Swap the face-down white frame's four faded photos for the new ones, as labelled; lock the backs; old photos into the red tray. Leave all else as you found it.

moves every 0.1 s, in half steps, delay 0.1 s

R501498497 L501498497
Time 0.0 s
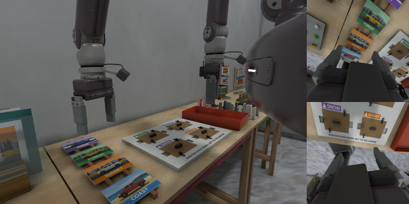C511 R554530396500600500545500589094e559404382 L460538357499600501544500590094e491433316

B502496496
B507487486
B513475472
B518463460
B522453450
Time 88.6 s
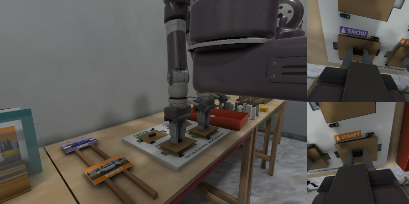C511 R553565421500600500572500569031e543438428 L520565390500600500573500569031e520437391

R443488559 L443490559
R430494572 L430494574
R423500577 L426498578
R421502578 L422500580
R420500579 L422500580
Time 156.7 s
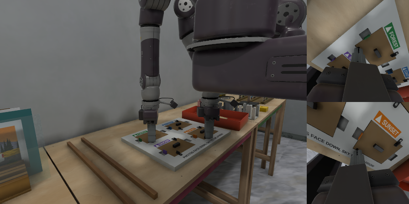C511 R554569404500600500527500596002e534445411 L497569399500600500527500596003e503443386

R502498499500598500500 L502498499499598498500
R502498499500562500500 L502498499499562498500
L501498497500524500500
R502498499500504500500 L501498497
Re486504504
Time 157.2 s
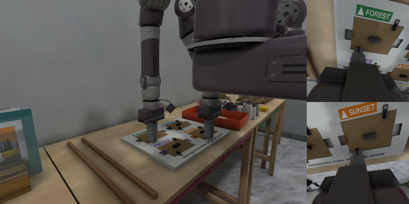C511 R554569404500600500574500567002e534445411 L497569399500600501575500567003e503443386

hold
hold
R502498499500500500540 L501498497498500501538
R502498499500500500540
R502498499502502499540
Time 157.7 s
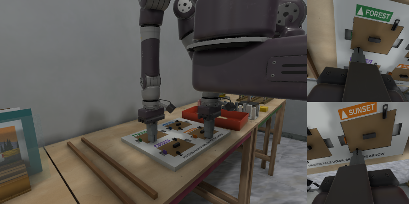C511 R554569404500600500574500567002e533446412 L497569399500600500574500567016e503443386

R502498499502502499540
R499498498500500500540
R499500498500500500520
hold
R502498499
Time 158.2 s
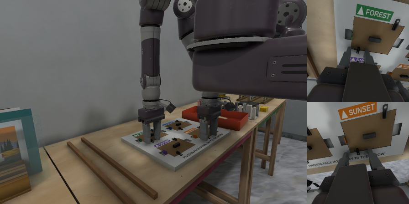C511 R554570404500600500575500566060e533446411 L497569399500600500575501567041e503443386

R502496499 L502496499
R502484499 L502484499
R501472502 L501470497
R501476513 L497466493
R501482530 L493462490
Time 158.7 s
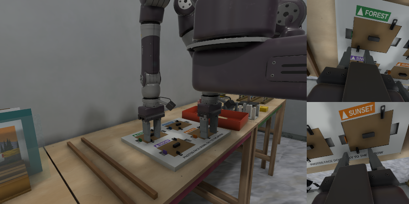C511 R554566405500600500575500566060e535441413 L497565399499600500575500566041e504438385

R498478558500498500500 L482444490500498500500
R497468580 L472430493
R497452580 L472432497
R499440569500500500500 L478446499
R498440547 L487470500
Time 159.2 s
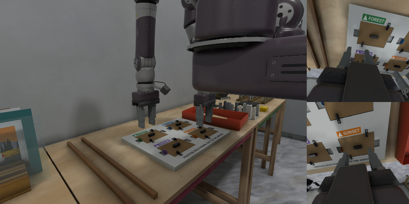C511 R554557423500600500574500567060e548428428 L491550398499600500574500567041e502425377

R498448529
R498470514
hold
hold
R501498497
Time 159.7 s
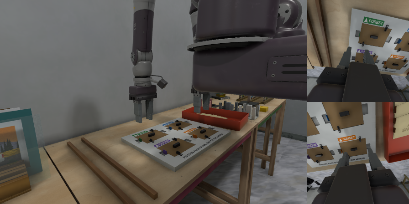C511 R553548429500600500574500567060e553421428 L490547398499600500574500567041e502424377

hold
hold
hold
hold
hold
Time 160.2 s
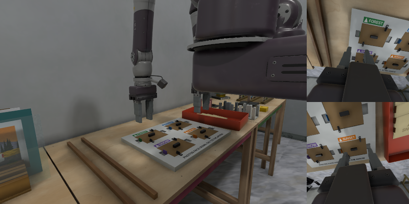C511 R553548428500600500574500567060e553421428 L490547398499600500574501567041e502424377

hold
hold
hold
hold
hold
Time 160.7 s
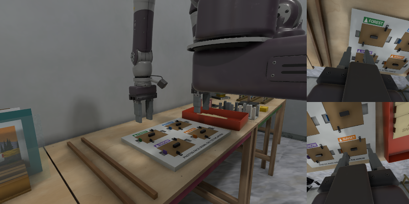C511 R553548429500600500574500567060e553421428 L490547398499600500574501567041e502424377

done
